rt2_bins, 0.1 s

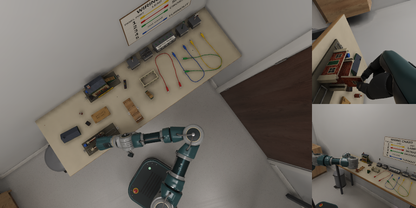R 500 -230 112, 60 -10 -79, 40 90 18, 0, tips 16 40 124, 16 54 125, 6 45 63, -10 43 55, -22 42 50. Base. Camera 276 -451 1277, 6 -9 -99, -84 -54 0

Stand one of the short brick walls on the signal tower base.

0 128 127 127 129 127 129 255 128 128 128 128 128 128 128 128 128 128 128 128 128 128 128 128 128 128
